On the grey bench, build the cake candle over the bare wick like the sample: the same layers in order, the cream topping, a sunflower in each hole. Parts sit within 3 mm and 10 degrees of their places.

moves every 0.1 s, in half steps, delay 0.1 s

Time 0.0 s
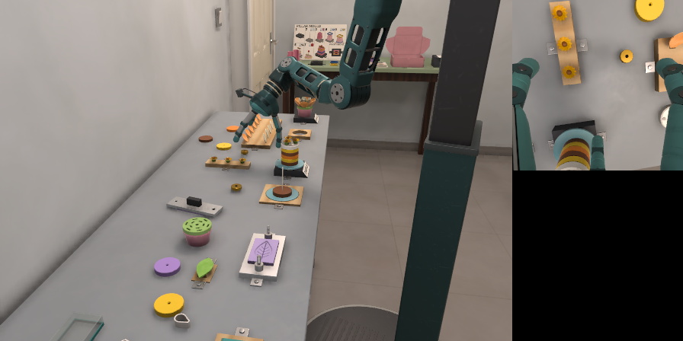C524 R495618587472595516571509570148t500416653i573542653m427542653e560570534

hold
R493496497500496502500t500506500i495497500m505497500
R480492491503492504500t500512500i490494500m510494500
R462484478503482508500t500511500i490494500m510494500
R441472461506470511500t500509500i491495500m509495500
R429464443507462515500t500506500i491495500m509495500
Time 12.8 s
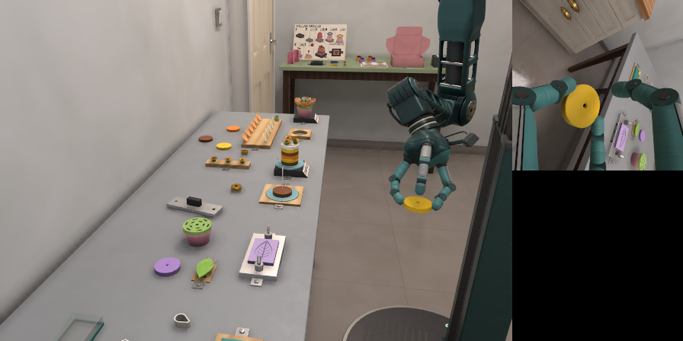C524 R580602441466558426409459510055t500461652i524514650m466520652e629580526

B460502452
B469502463
B478501475
R496500501 B488501486
B498501493
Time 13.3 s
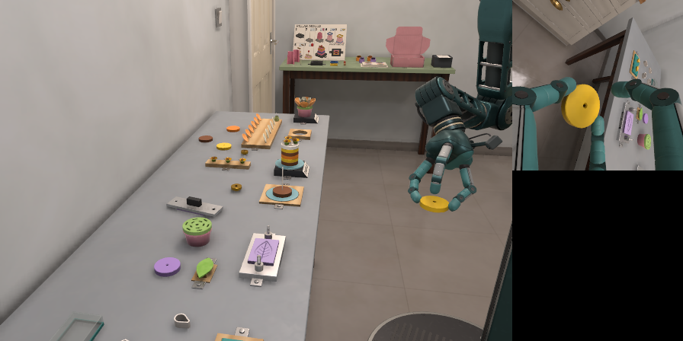C524 R587602441456558432412459523055t500461652i524514650m466520652e650580517

B508501487
B517500473
B526500457
B534499444
B540498434
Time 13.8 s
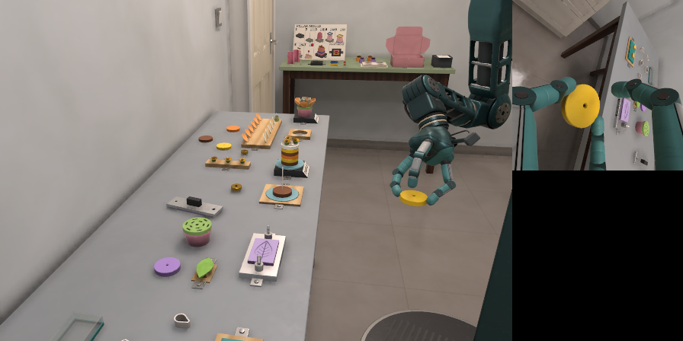C524 R576602450450558436414459530055t500461652i524514650m466520652e647580520

B544497427
B548497424
R499500503 B549496422
B548496422
B545496428
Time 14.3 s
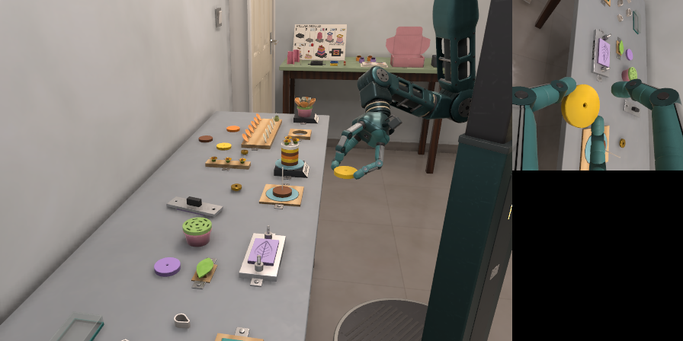C524 R546602488435558451425460552055t500461652i524514650m466520652e634580535

B542497436
B536497446
B528498457
B519499471
B511499486
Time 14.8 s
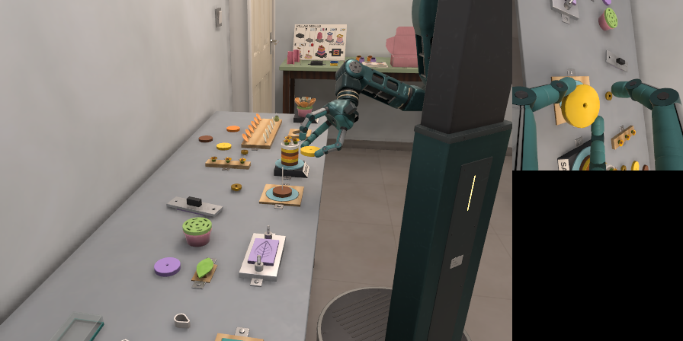C524 R531602521426558466437460567055t500461652i524514650m466520652e627580550

R504500493 B506499499
B508499514
B517500528
R497500503 B527500542
R496500507 B535501554
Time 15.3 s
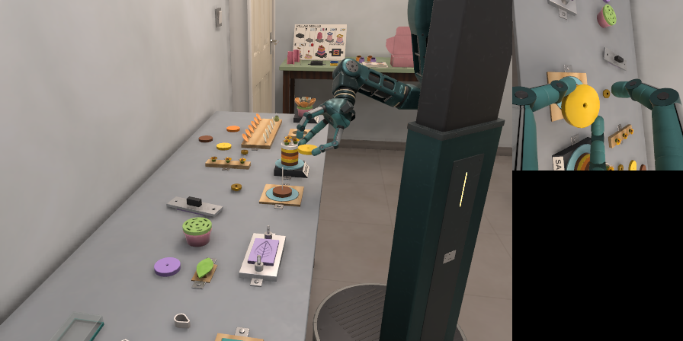C524 R530602523427558464435459564055t500461652i524514650m466520652e624580556

B541502564
B545502571
B548503574
B549503577
R499500498 B547503575
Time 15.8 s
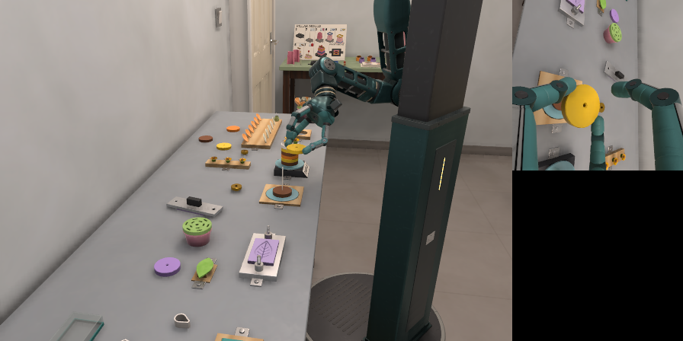C524 R522602523439558446421460546055t500461652i524514650m466520652e607580577

B544503569
B540503562
B534502552
B526501539
B517501526
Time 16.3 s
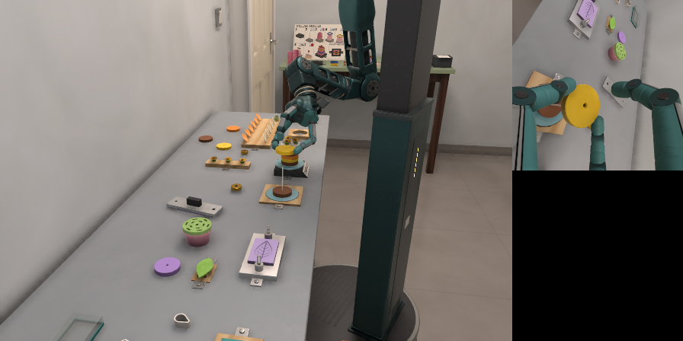C524 R515602521453558434413460527055t500461652i524514650m466520652e584580594

R504500499 B508501512
hold
R504500499
hold
R498500500
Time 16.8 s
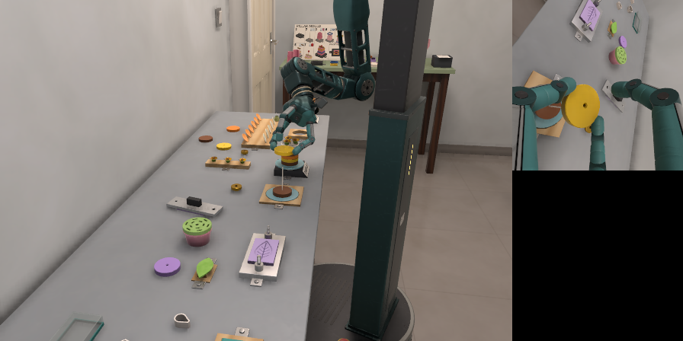C524 R515602521455558432412460524055t500461652i524514650m466520652e580580596

hold
hold
hold
hold
R500508502 B500500500
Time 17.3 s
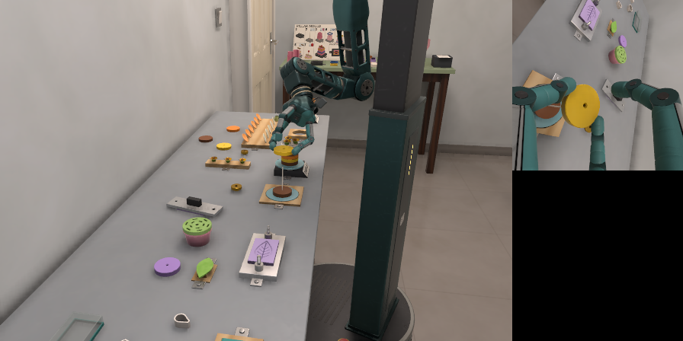C524 R514602521455558432412460524055t500461652i524514650m466520652e580580596

R499518502
R499530504502502500500
R498536507
R499530506
R500518502
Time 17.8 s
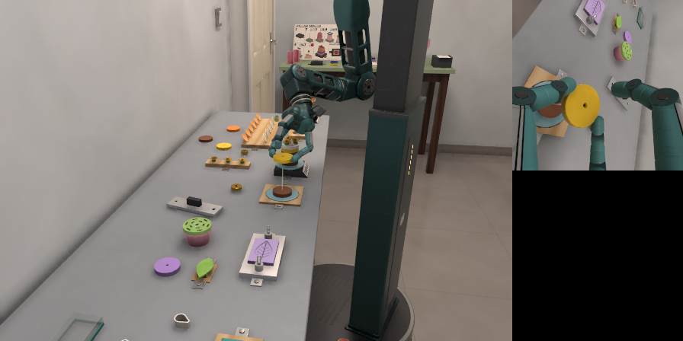C524 R514609522454559433412460525055t500461652i524514650m466520652e581579597

R500508500502500500500
hold
hold
hold
R498504500
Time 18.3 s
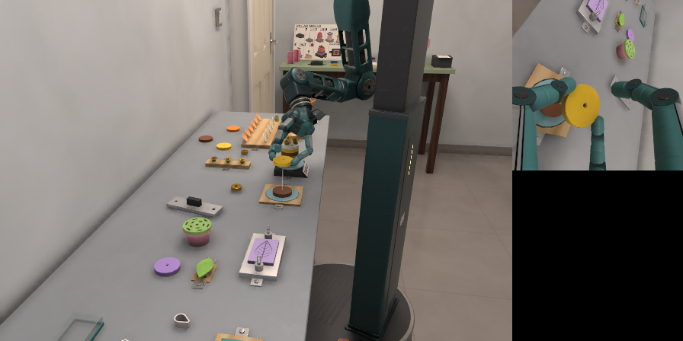C524 R514611522455559434412460524055t500461652i524514650m466520652e581579597

R498510500
R498514499
R498516500
R500516500
R500518500
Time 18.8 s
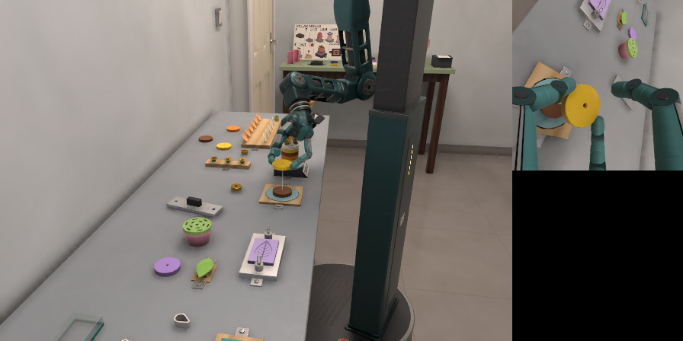C524 R513614522455559434412460524055t500461652i524514650m466520652e581579597

R500530500
R500544502
R500552502
R500552500
R500544500500502500500
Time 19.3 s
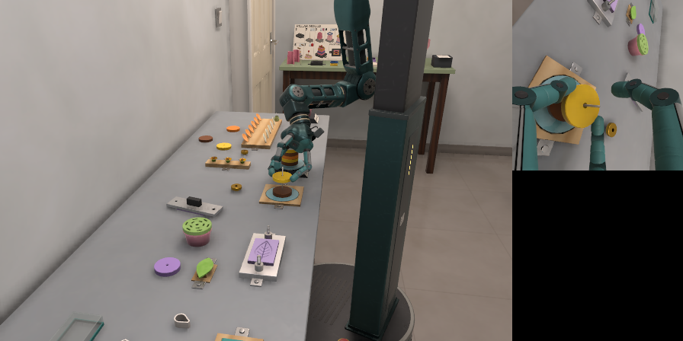C524 R513625522455559434412460524055t500461652i524514650m466520652e582579597

R500534500
R500524500500500500500
R500514500
R500506500
hold
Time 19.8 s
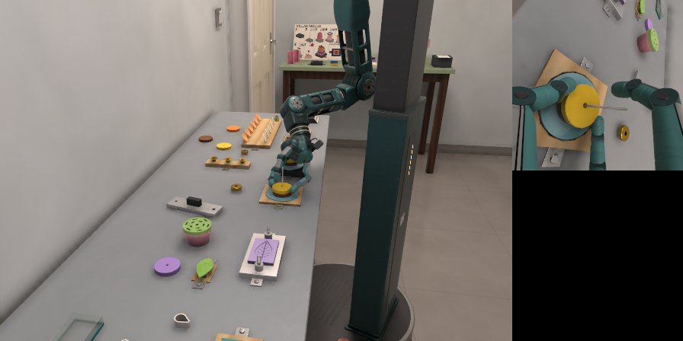C524 R513632522454559434412460525055t500461652i524514650m466520652e581579596

hold
Rt500504499m506497499
R500498500t500499500m501500500
Ri501501500m499500500
R500498500t500499500i502501500m499501500
R500496500t500498500i503502500m498501500
R500490500t500497500i503502500m498501500
R500478500t500492500i513507502m493504500
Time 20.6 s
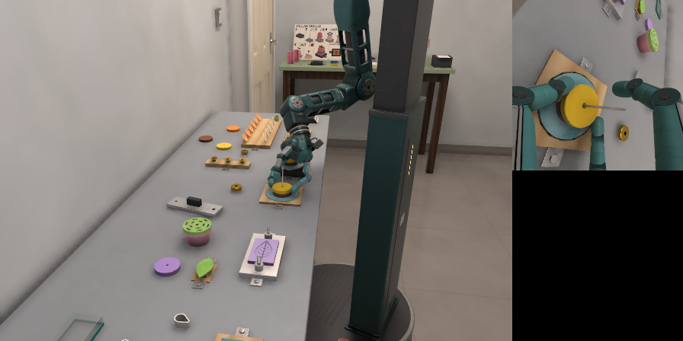C524 R513631522454559434412460525059t500459652i526515650m464521652e581579596

R500464500t500487500i518510502m488507500
R500438500t500485500i520512502m486508500
R492416502500504500500t500491500m492505500
R467412508500514500500
R438422515498528500500i503502500
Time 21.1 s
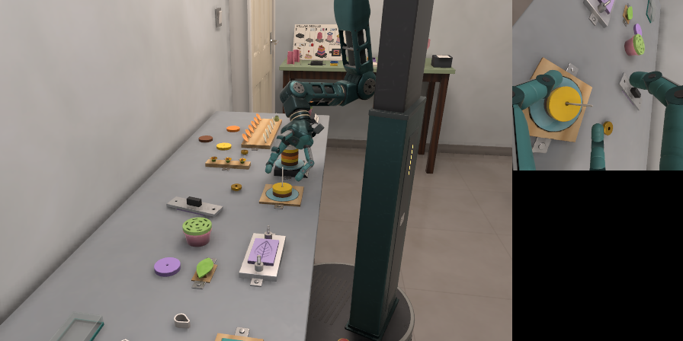C524 R513618522453559434412460526096t500443652i547527653m450529652e582579597

R410442526498540500500
R394460538500548500500
R389474552500552500500
R391484561500552502500
R398492570500554502500
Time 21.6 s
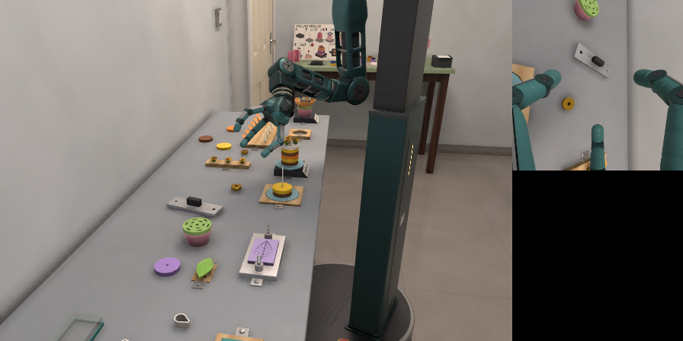C524 R488603532433559456428460556099t500442652i550529653m450529652e573582590

R403496577500554500500
R410500586500554500500
R415504593500554502500
R423508599500552502500
R431510605500552500500
